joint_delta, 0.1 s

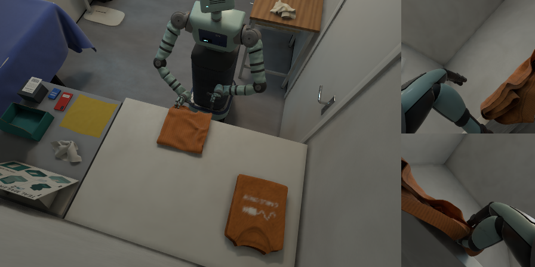R joints 54 29 -81 77 -48 -116 163, 579 -91 6, 100 0 8, -8 1 100, 3, tips 13 26 105, 19 42 105, 1 42 106. L joints 50 40 -90 104 -36 -126 155, 488 112 -3, 99 0 -12, -12 0 -99, 81, tips 13 17 100, 17 -94 102, 4 -96 102. Torso joints 152. Base. Camera 1285 292 1315, -40 -13 -91, -32 95 1

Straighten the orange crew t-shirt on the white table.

R501500500500501501499497t502528489i497483492m503490495 L500496507484490510503500t500500500i500498498m500499499
